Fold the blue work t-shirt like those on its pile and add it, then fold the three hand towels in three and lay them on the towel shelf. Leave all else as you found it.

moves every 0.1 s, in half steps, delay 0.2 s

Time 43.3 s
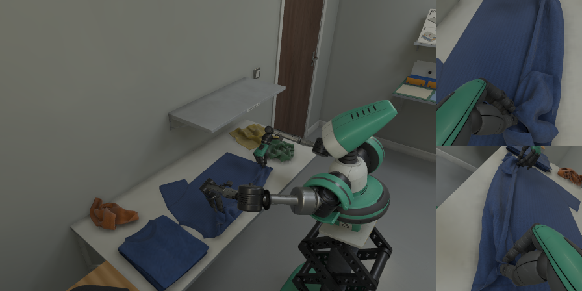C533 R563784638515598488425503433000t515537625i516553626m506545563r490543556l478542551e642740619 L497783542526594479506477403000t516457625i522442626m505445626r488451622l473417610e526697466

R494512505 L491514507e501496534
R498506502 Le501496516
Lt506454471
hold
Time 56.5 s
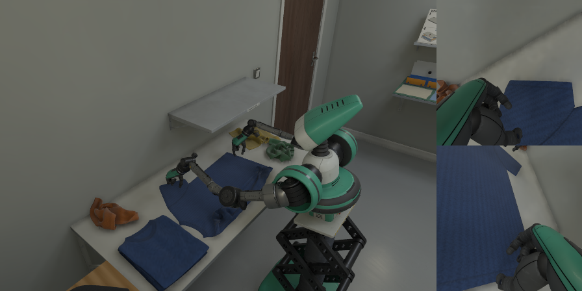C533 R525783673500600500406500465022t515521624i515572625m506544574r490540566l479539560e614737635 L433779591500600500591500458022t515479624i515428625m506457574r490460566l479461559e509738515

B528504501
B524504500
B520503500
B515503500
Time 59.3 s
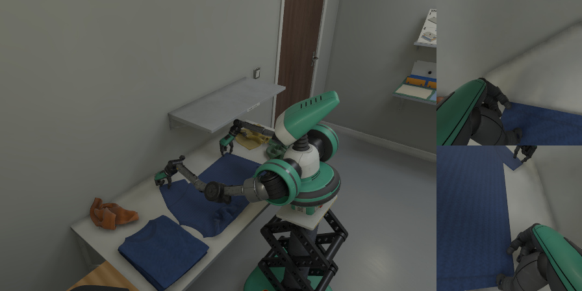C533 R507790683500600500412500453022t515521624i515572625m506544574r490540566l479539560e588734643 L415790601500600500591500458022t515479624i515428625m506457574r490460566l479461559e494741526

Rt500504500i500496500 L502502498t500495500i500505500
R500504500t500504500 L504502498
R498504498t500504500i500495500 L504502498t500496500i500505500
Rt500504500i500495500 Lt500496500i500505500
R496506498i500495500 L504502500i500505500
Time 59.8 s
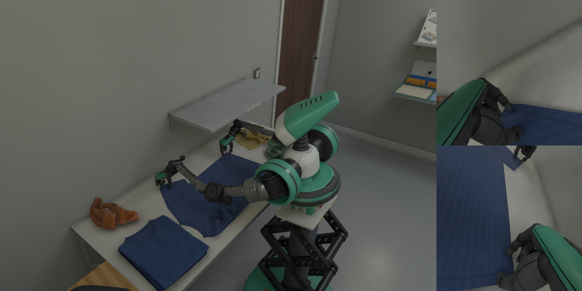C533 R507790683500600500412500453018t515524624i515569625m506544574r490540566l479539560e588734643 L416790600500600500591500458016t515475624i515431625m506457574r490460566l479461559e494741525

Rt500504500i500495500 L504502498t500496500i501505500
R498504498t500504500i500495500 L504502498500500500500t500496500i501505500
Rt500504500i500495500 L504502500t500496500i501505500
R498506500t500504500i501495500 L504502500t499496500i500505500
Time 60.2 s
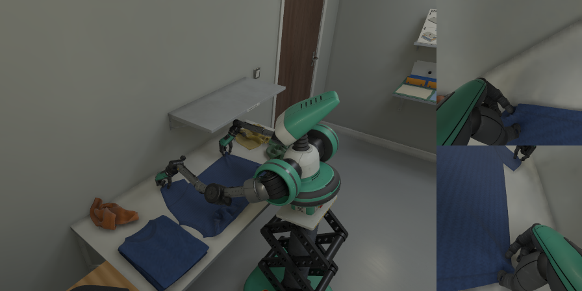C533 R506790683500600500412500453012t515527624i516563626m506544574r490540566l479539560e587733642 L417790600500600500591500458009t515471624i516437626m506457574r490460566l479461559e494742524

R498506500t500504500i501494500 L504502500t500496500i500505500
R496506498t500504500i501494500 L504502500t500496500i500505500
Rt499505500i500494500 L504502498t500495500i501506500
R498506498t500505500i501494499 Lt500495500i501506500
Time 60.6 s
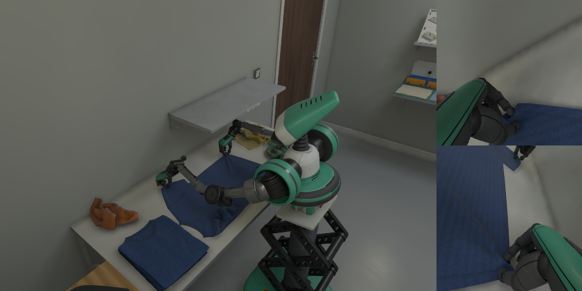C533 R506790682500600500412500453005t515531624i516557626m506544574r490540566l479539560e587733642 L417790600500600500591500458002t515467624i516442626m506457574r490460566l479461559e494743523

R498506498t500505500i501494499 L502504498t500495500i501506499
Rt500505500i501494498 L502504500t500495500i501506499
Rt500506500 Lt500494499i501506498
Rt500504499i500498499 Lt500493499
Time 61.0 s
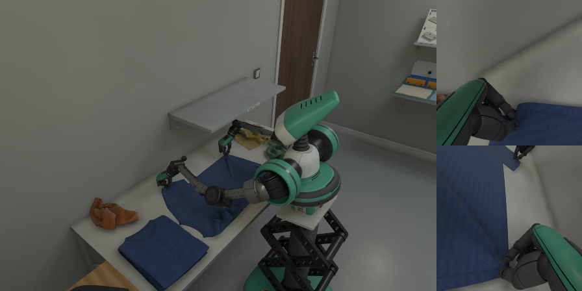C533 R505790682500600500412500453000t515534625i517551626m506544574r490540566l479539560e586733642 L418790599500600500591500458000t515463625i517447626m506457574r490460566l479461559e494744523

Rt501512496i501491497m500500498r500501498l500501499 Lt500493498
Rt502518494i503484494m500500497r500500497l500500497 Lt501485495i502513495m500500498r500500498l500500498
Rt502520493i503482492m500500497r500500497 Lt502479492i503519492m500500497r500500497
Ri503482492m500500497r500500497l501500497 Lt502478492i503520492m500500497l501500497
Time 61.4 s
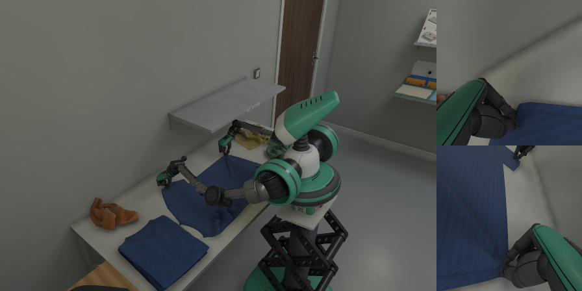C533 R505790682500600500412500453000t515535625i517551625m506544573r490540565l479539559e586733642 L418790599500600500591500458000t515463626i517448626m506457574r490460566l479461559e494744522

Rt502521493m500500497r500500497 Lt502477492m500500497r500500497
Ri502481492m500500497r500500497l501501498 L500502502i503521491m500500497r500500497l501499498
Rm500500497r500500497l500500498 L502502502m500500497l500500498
R504502498500500502500m500500497l500500498 L508494495502500502500m500500497r500500497l500500498
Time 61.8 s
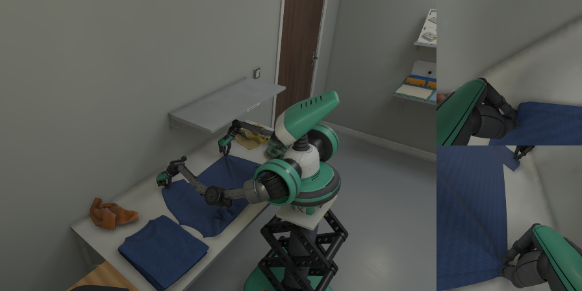C533 R505790682500600501412500453000t516536625i518550625m506544569r490540561l479539555e586733642 L418790599500600500591500458000t516461625i517447626m506456570r490460562l479460556e494744522

R510498497502500504500t501522492i502481491m500500497r500501497l500500498 L513482489502500504500m500500497l500500498
R514494495505500506500m500500497l500501498 L521472484505500506500t502479492m500500497r500499497l500499498
R515488493505500506500m500500497 L526464482507500507500m500500497l500499498
R517484490505500508500m500501498r499501499l500501499 L532460477507500507500l500499498
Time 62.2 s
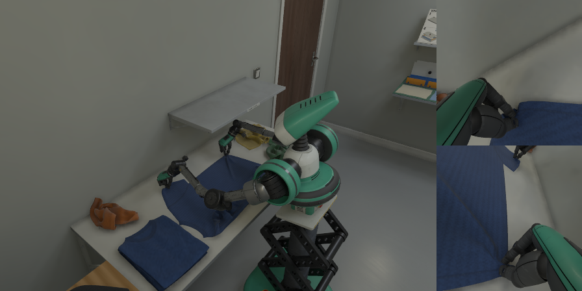C533 R506789682498600502412499453000t516536625i518550625m506544566r491540558l479540553e589735643 L420788598498600501591502458000t515461625i517447626m506456566r490460559l479460553e494746519

R519482490505500508500i502480491m500501498r499501499l500501499 L536456475507500509500m500499498r500499498
R521482490507500507500 L540456472509500509500l500499499
R523480488507500509500r500501499l500501499 L542454470509500509500m500499499r499499499
R523480486507500509500 L543452468509500509500r499498499e503506440
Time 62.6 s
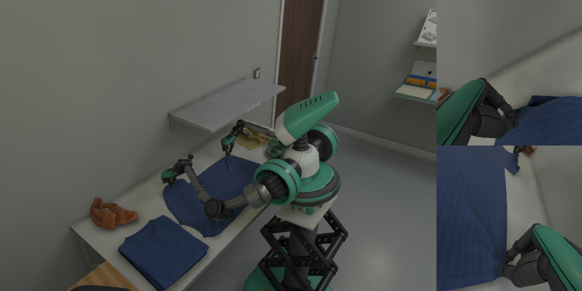C533 R509786680493600506412497453000t515536625i518551626m506545563r490542557l478541551e600741645 L427780593491599507590511458000t515461625i517447626m506456563r490459557l478459551e494750508

R523480486507500509500r500501499 L545450466509500509500
R523480486507500509500 L545452466507500509500
R525482486507500509500 L545452468507500509500
R523484488509500509500r500501500 L545454468507500507500
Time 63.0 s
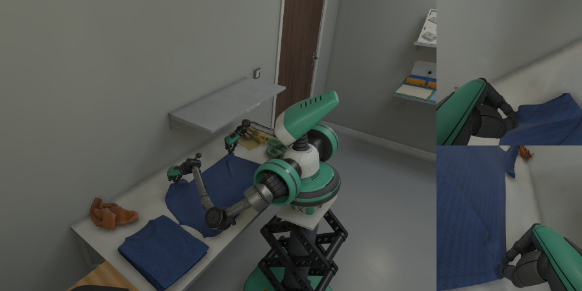C533 R513782677487598511412493452000t515536625i518551626m506545562r490542556l478542551e611745646 L435769587484598513589520460000t515461625i517447626m506455563r490457556l478458551e495753495

R521484488509500509500 L545456468509500507500
R521484486507500507500 L544460470507500507500
R519484486505500508500 L540462472507500507500
R517488488505500508500e538496503 L536466475505500508500
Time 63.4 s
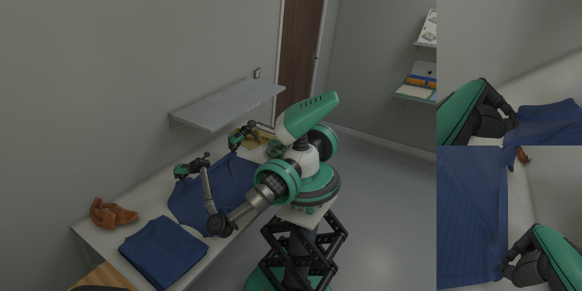C533 R518778675480596517413490452000t515536625i518551626m506545562r490543556l478542551e621747646 L445760580477596519588528461000t515461625i517447626m506455563r490457556l478458551e497753485

R515490491505500508500 L534470477505502506500
R515490491505500506500 L528474479504500504500
R511492491504500504500 L523480484504500504500
L513488491
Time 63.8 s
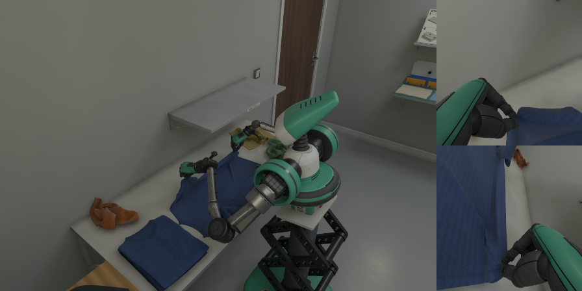C533 R521776672475595521413487452000t515536625i518551626m506545562r490543556l478542551e629747647 L452753575473593523586534462000t515461625i517447626m506455563r490457556l478458551e498752478

hold
R500500500
hold
hold
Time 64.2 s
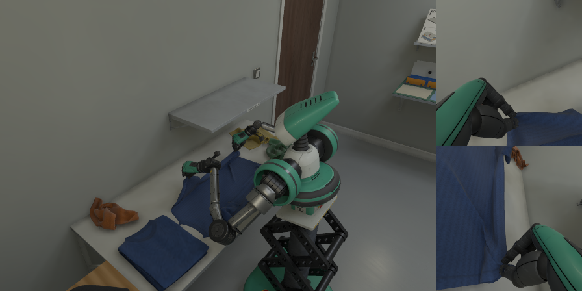C533 R522775672474594522413487452000t515536625i518551626m506545562r490543556l478542551e632746647 L454751574471593524585536463000t515461625i517447626m506455563r490457556l478458551e499752475

hold
hold
R498500502 L498500500
R496500504 L494500503 B498500500
R492500505 L492498505 B496499500
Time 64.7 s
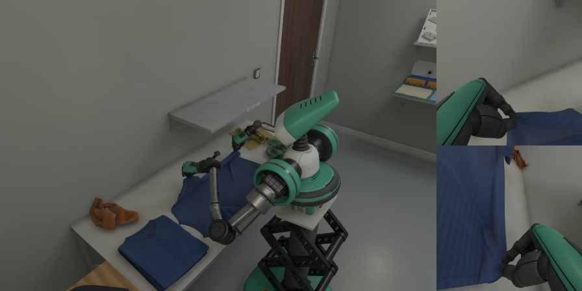C533 R522775672474594522413487452000t515536625i518551626m506545562r490543556l478542551e632746647 L454751574471593524585536463000t515461625i517447626m506455563r490457556l478458551e499752475

R490498505 L490498505 B494499500
R488496505 L488498505 B492498500
R485498509 L485498507 B491498500
R481500510 L481498508 B489498500
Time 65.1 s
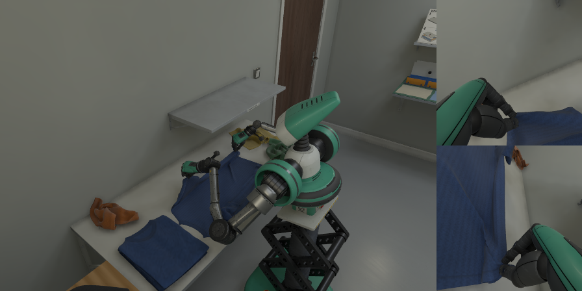C533 R522775672474594522413487452000t515536625i518551626m506545562r490543556l478542551e631747646 L454751574472593524585536463000t515461625i517447626m506455563r490457556l478458551e500752476

R477500512 L479498512 B488498499
R475500512 L475500512 B487498499
R475498512 L475498512e491494515 B486497500
R473500514 L473500514e491494515 B485497500
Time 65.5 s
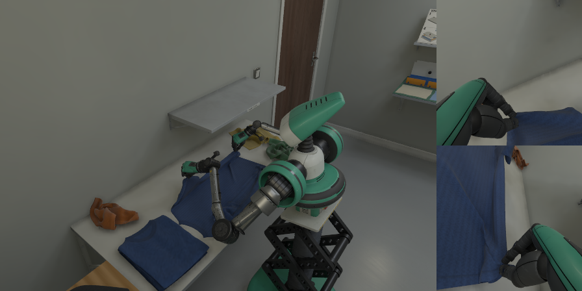C533 R522775672474594522413487452000t515536625i518551626m506545562r490543556l478542551e630747644 L454751574472593524585536462000t515461625i517447626m506455563r490457556l478458551e503752476

R471498515 L471500515e491496517 B484497500
R471498515 L471498515 B484497499
R469500515 L469498515 B483497500
R469498517500498502500 L471498515 B483497500
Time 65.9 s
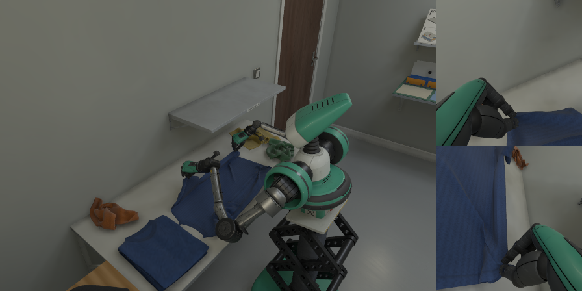C533 R522775672474594522413487452000t515536625i518551626m506545562r490543556l478542551e628746641 L454751574472593524585536462000t515461625i517447626m506455563r490457556l478458551e507751477

R469500517 L471500515 B483497500
R471498515 L471498515 B484496499
R471500515 L471500515 B485497499
R471500515 L473498516 B485497499
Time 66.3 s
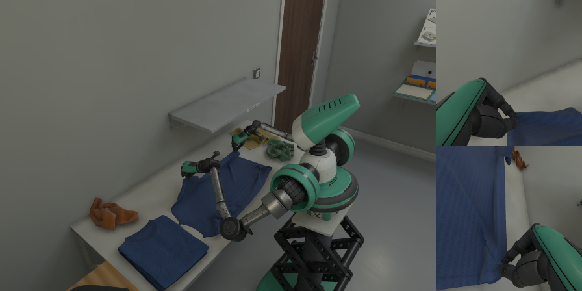C533 R522775672473594522414487451000t515536625i518551626m506545562r490543556l478542551e626744637 L454751574472593524585536462000t515461625i517447626m506455563r490457556l478458551e511750478

R473500512 L473500514 B486497500
R475498512 L475500510 B487497500
R479498512 L479498510500498502500 B488498500
R481500510 L481500512 B489498499
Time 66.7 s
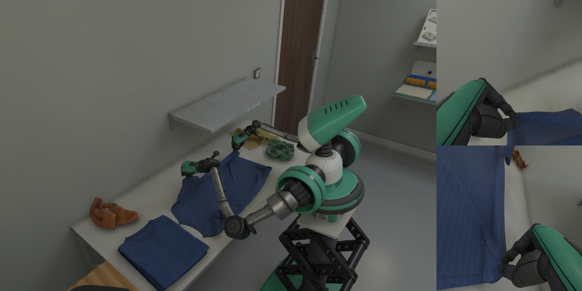C533 R521775672473594522414487451000t515536625i518551626m506545562r490543556l478542551e624742633 L453751574472593524585536462000t515461625i517447626m506455563r490457556l478458551e516750480

R483500508 L485500507 B491498500
R487498507 L486500505 B492499500
R491500507 L488498505 B494499500
R492500503 L492498505 B496499500
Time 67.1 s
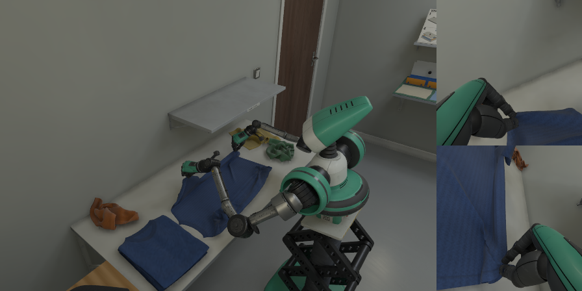C533 R522775672473594522414487451000t515536625i518551626m506545562r490543556l478542551e622738629 L454751574471593524585536463000t515461625i517447626m506455563r490457556l478458551e520749480

R494498503
hold
hold
hold
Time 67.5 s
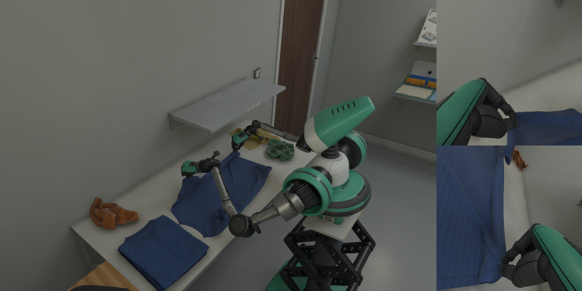C533 R521775672473594522414487451000t515536625i518551626m506545562r490543556l478542551e622737628 L454751574471593524585536463000t515461625i517447626m506455563r490457556l478458551e520749481

hold
hold
hold
hold
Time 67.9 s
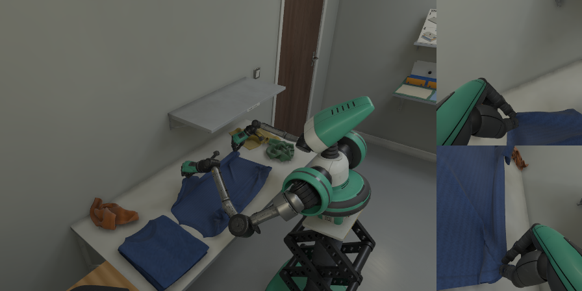C533 R521775672473594522414487451000t515536625i518551626m506545562r490543556l478542551e621737628 L453751574471593524585536463000t515461625i517447626m506455563r490457556l478458551e520749481

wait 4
L502500500
R504500498502500502500 L507504493500502502500
R509502493504500504500 L517510488502502504500
R515506491505500506500 L526516482502502504500
R517506488505500508500 L530520479503504506500
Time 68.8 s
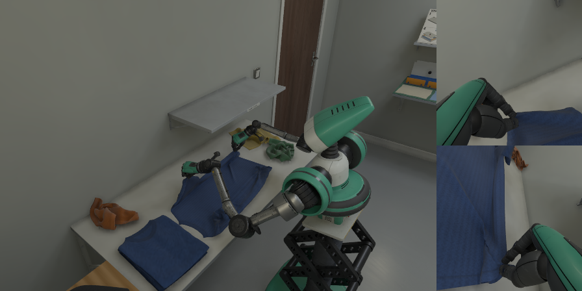C533 R522775672473593523414487451000t515536625i518551626m506545562r490543556l478542551e622738628 L454752573470592524585537462000t515461625i517447626m506455563r490457556l478458551e521749480

R519508490507500509500 L532524477503504506500
R519508488507500509500 L536528475503504506500
R521510486507500509500 L540530472505506508500
R523510486509500509500 L542532470505506508500
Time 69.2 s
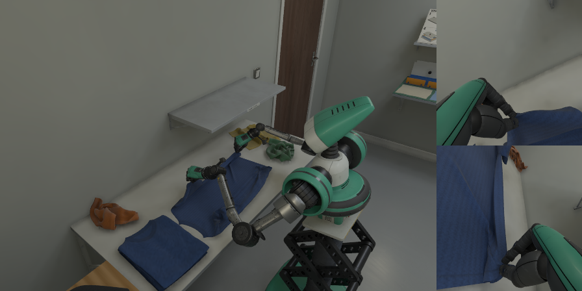C533 R525777670467590528415484451000t515536625i518551626m506545562r490543556l478542551e632745629 L462757569467590527582542461000t515461625i517447626m506455563r490457556l478458551e525753469

R523512484509500509500 L544534470503506508500
R523514484509500511500 L546534470503506508500
R523516486507498509500 L546538470503506508500e529498441
R521514488507498509500 L543538468503506508500
